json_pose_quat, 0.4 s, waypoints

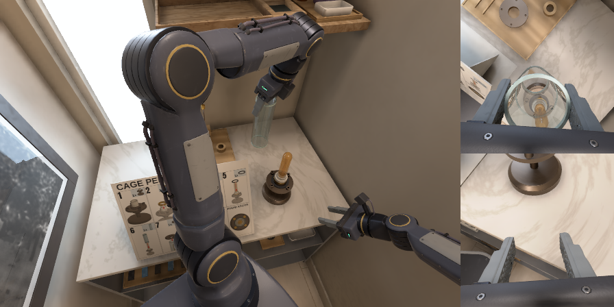R 471 121 838, -8 70 -71, 99 12 0, 50. L 402 423 1140, -6 29 -96, 98 20 0, 59. Base. Head 54 50. Camera 19 64 1541, 38 52 -77, 81 -59 0
{"right": {"position": [0.471, 0.121, 0.838], "rotation": [0.285, -0.615, -0.691, -0.253], "gripper": 0.050}, "left": {"position": [0.402, 0.423, 1.140], "rotation": [0.114, -0.624, -0.767, -0.095], "gripper": 0.059}, "base": [0.000, 0.000, 0.000], "head": [0.940, 0.872]}

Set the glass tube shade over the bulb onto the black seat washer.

{"right": {"rotation": [0.283, -0.616, -0.690, -0.254]}, "left": {"position": [0.441, 0.340, 1.179], "rotation": [0.115, -0.590, -0.794, -0.089], "gripper": 0.056}, "base": [0.000, 0.000, -0.001], "head": [0.937, 0.872]}
